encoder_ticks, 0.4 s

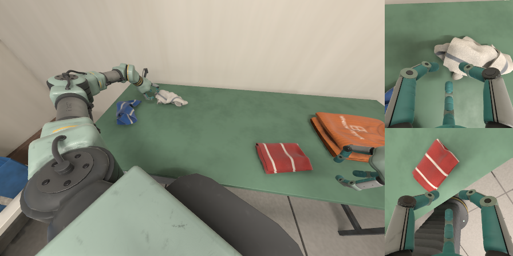R joints 108 56 -100 121 -116 87 -9, 481 -224 1005, 30 17 -94, -60 -74 -32, 45, tips 0 -30 146, 26 15 147, -26 15 147. L joints 84 77 -98 61 -93 48 -70, 537 700 885, 56 12 -82, 66 -66 36, 45, tips 0 31 147, 26 -16 147, -26 -15 147. Torso joints 335. Base. Head 36 48. Camera 88 48 1367, 54 39 -75, 59 -81 0
3279,2685,913,3429,726,3034,1949,45,0,-30,146,26,15,147,-26,15,147,2998,2925,930,2746,990,2597,1248,45,0,31,147,26,-16,147,-26,-15,147,335,0,0,2048,2459,2594

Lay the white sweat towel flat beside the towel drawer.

3279,2685,913,3429,726,3034,1949,44,0,-30,146,26,15,147,-26,15,147,2903,2885,1003,2595,1231,2603,906,46,0,31,147,27,-16,146,-27,-15,147,335,0,0,2048,2457,2595
